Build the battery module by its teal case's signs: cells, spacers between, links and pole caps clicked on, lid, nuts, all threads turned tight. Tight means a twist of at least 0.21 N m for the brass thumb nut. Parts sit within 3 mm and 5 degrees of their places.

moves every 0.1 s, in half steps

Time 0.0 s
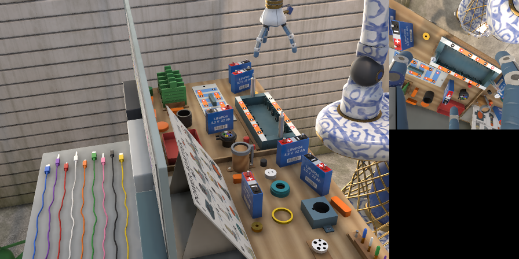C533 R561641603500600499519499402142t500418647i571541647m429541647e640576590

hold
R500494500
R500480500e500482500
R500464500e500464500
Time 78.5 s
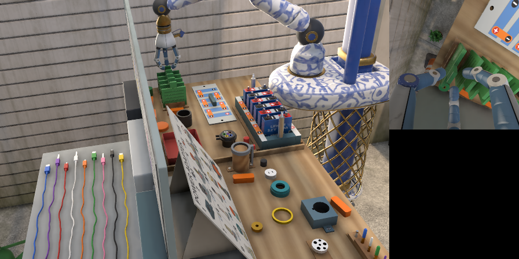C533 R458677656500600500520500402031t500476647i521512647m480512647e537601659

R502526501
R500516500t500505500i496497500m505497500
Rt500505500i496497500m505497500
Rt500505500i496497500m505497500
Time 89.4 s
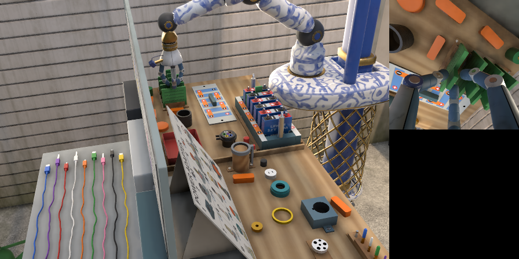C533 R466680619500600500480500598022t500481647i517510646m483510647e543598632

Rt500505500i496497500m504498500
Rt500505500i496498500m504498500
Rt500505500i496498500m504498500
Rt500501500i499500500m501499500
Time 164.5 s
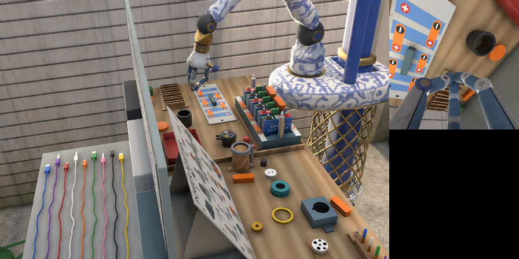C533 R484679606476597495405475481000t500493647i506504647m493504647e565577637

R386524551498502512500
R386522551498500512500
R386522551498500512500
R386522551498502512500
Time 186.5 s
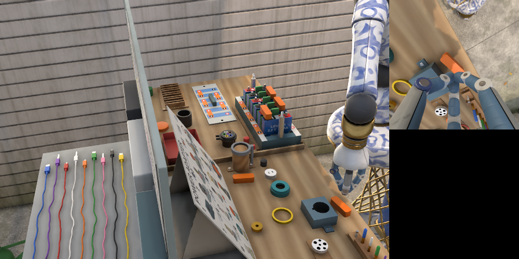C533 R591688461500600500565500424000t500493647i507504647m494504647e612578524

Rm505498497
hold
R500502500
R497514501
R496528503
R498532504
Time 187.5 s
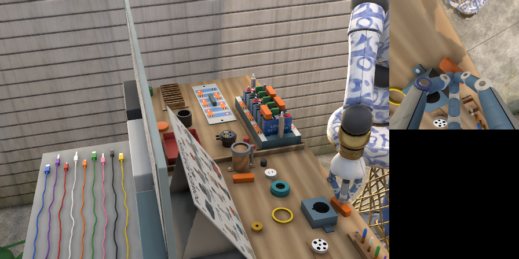C533 R590697462500600500565500424000t500493647i506504647m494504647e609582520

R500520500
R500514500
hold
Rt500508496i491495494m509495494
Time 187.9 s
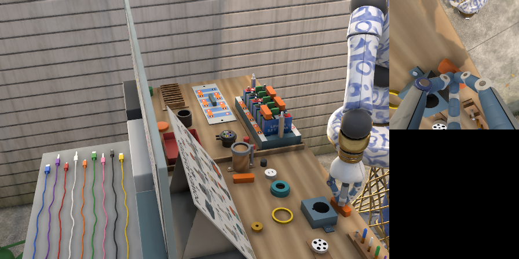C533 R590699462500600500565500424000t500493647i506504647m494504647e608583519

Rt500511494i487492491m514492491
R501504503
R499502506i487492492
R498502512t500511495
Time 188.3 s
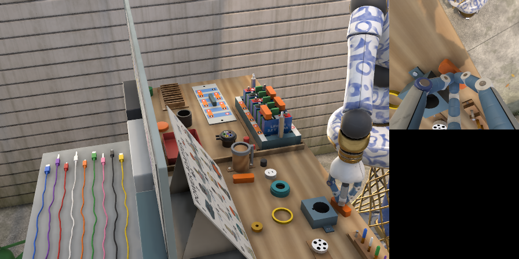C533 R590699462500600500565500424000t500494646i506504646m494504646e608582519

R497502519i486492492m514492492
R495502522t500511495
R494502524
R493502526
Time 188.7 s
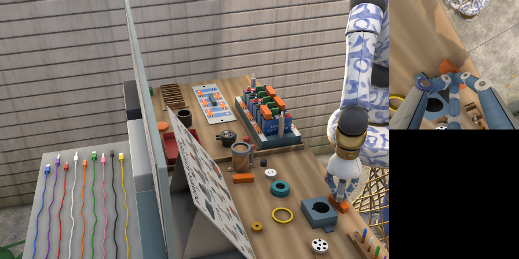C533 R589699466500600500565500424000t500494647i506504647m494504647e608581522

R495502527m514491491
R496502525
R497502519t500511494
R497502514
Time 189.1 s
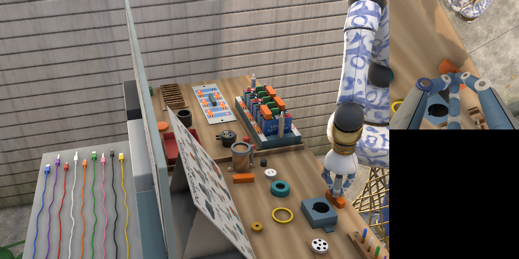C533 R588699471500600500565500424000t500494647i506504647m494504647e608580524

hold
hold
hold
R500492500
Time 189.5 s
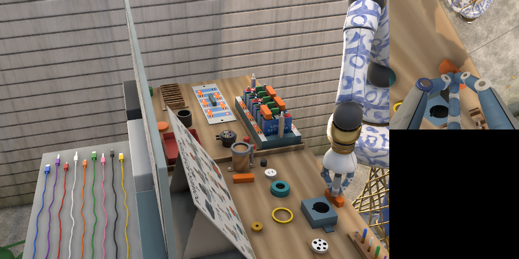C533 R588699472500600500565500424000t500494647i506504647m494504647e608579525

R499484502
R499476502500502500500
R500474500500508500500i487492491
R500472500500524500500t500503497i494496495m506496495
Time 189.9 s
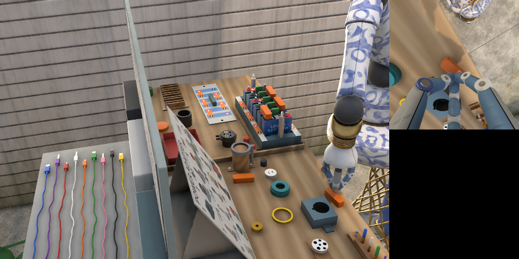C533 R588694472500600500561500421000t500494647i506504647m494504647e610578527

R500474500499544502500t500488500i509505499m491505499
R500474500499564502500t500478500i519510500m481511500
R500474500499578502500t500478500i519511500m481511500
R498472499497584501500
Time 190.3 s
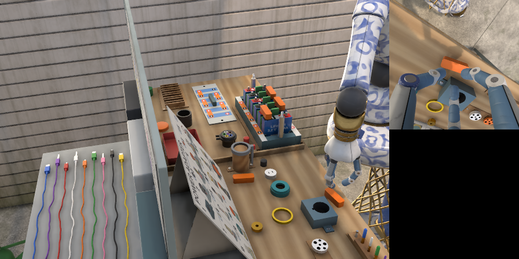C533 R588689472498600499517500402035t500473647i521512646m478513646e616575528

R497472501496584503500i507504500m493504500
R497474501496586503500
R498476499497584501500
R496484498496584500500
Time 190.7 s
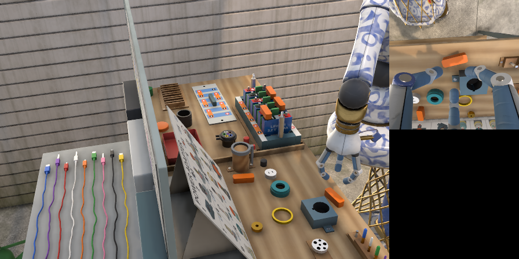C533 R588683471496600498457497410043t500470646i526515646m474515646e621572529

R494494499495584502500
R496508500495582502500
R496518498496576500500
R498524499496558500500
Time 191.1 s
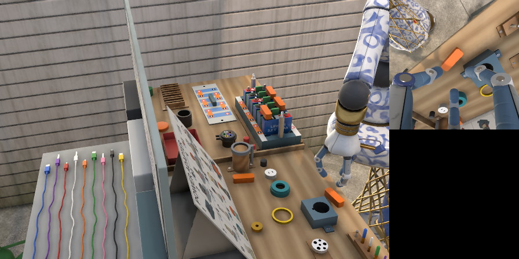C533 R587686471494600497415494448044t500470646i526515646m474515646e623572527

R497522501497538501500
R501514503
R500504500500504500500
hold
hold
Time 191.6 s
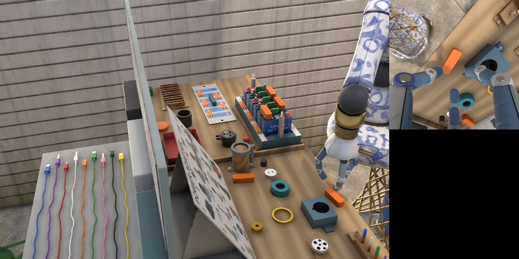C533 R586688471494600497409493458044t500470646i526515646m474515646e623573525

R503514499500502500500
R503530499
R504536497500502500500
R502536496500502500500
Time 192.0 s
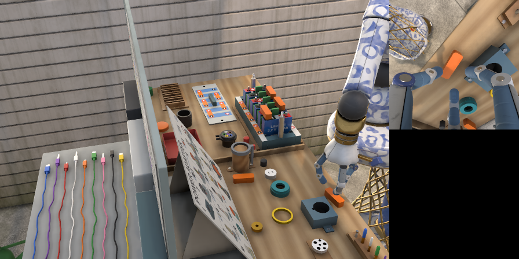C533 R587693471494600498409493459044t500470646i526515646m474515646e622575522

R501536498
R500536500500502500500t500502500i498499500m502499500
R500530500t500504500i496498500m504498500
R502526501t500504500
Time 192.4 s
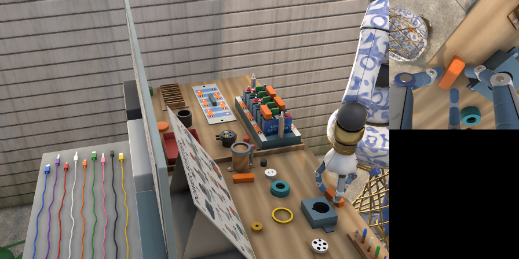C533 R587700470494600498408493460041t500471646i524514646m475514646e619578518

R502516501t500504500i496498500m504498500
Rt500504500i496498500m504498500
Rt500504500i496498500m504498500
Rt500504500i496498500m504497500
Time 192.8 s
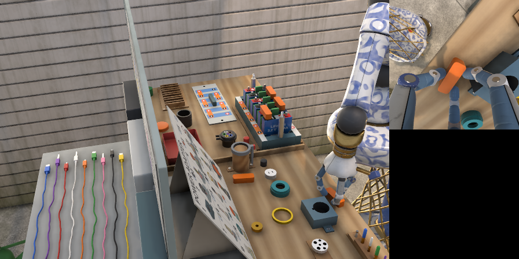C533 R587702470494600498408493460032t500476646i520512646m480512647e619579517

Rt500499500i501500500m504497500
Ri501500500m504497500
Rt500501499i499499499m501499499
Rt500507498i494496498m504497498
Rm503497498
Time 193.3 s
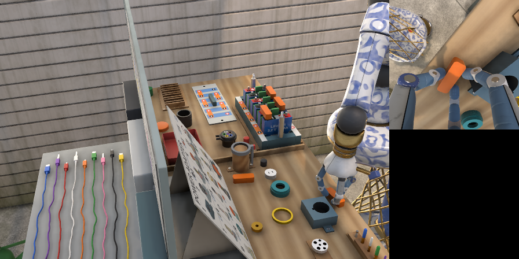C533 R587702470494600498408493460029t500476646i519512646m482511647e619579517

hold
Rt500504499i497497499
Ri498496499
R499496502
R499480502
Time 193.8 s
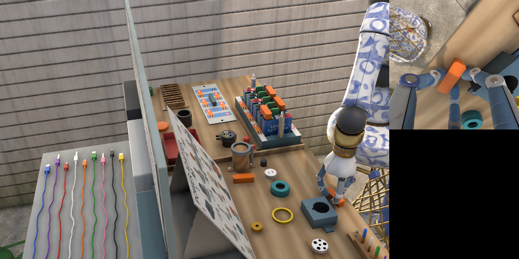C533 R587702470494600498408493460027t500476647i518511646m483511646e619579517

R502460505500506500500
R508436529498522499500i496497498m503497498
R514418555496540498500
R519418584497560496500
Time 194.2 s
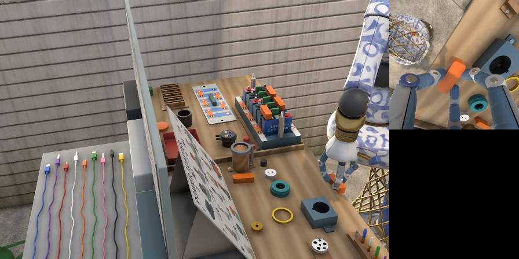C533 R589690476494600497403493475027t500476647i517511646m483511646e625572527

R523428604498576495500
R520442618498584495500
R514452625498584495500
R507460630498586495500
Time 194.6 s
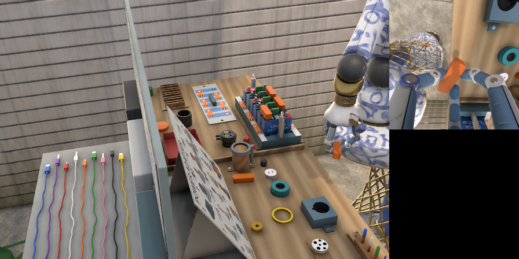C533 R593677500496600497405497531026t500476647i517511646m483511646e638564549

R502464632500586496500
R494470632500586496500
R486474632501586494500t500505498i498497499
R473476630503584495500
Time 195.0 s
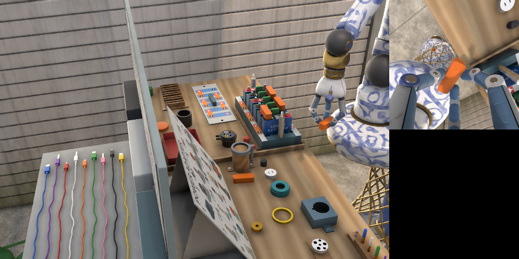C533 R592671527498600497441501581026t500476647i517511646m483511646e650564566

R463478627502584496500
R455482625502584496500
R445484624505586496500
R434486619505586496500
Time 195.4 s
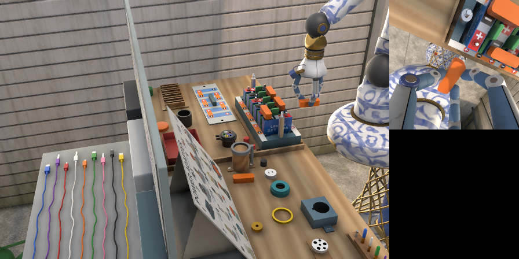C533 R583667553500600497498503600026t500476647i517511646m484511646e653564566

R427488615504584497500
R420490612505584498500
R413494608506586497500
R405498601506586497500
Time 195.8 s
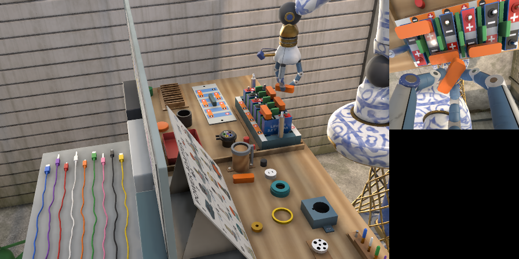C533 R567665576502600498556501583026t500476647i517511646m484511646e635564559

R401504595505584498500e371530471
R402512584504582500500
R410520570504576500500
R436528550504560500500i499496499m501497499
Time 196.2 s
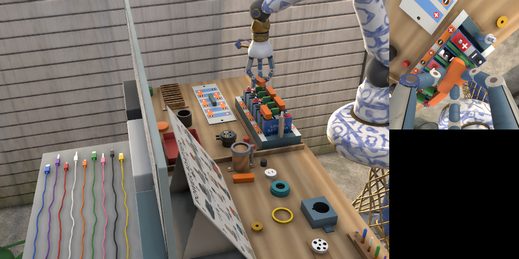C533 R547666593503600499593497538026t500476647i517511646m484511646e609572555

R463532528504538500500
R483520511504520502500
hold
R499500502
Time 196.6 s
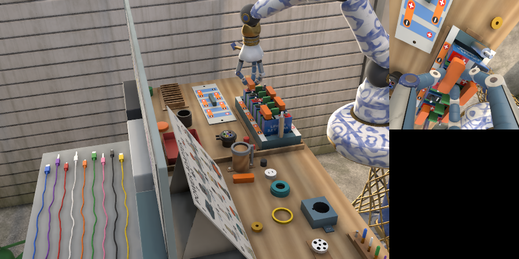C533 R542671597504600500598497520026t500476647i517510646m483511646e601576554

hold
hold
R500502500
R503506499501500503500
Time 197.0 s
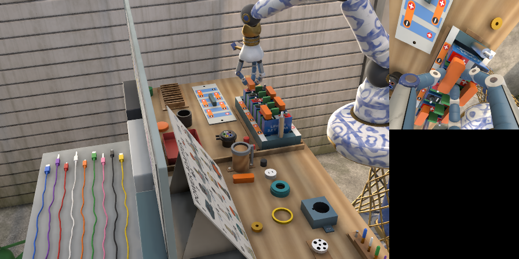C533 R542671597503600500598497520026t500476647i517510646m483511646e601576554

R503508499501502503500
R503506499
R500506500501502503500
R500508500
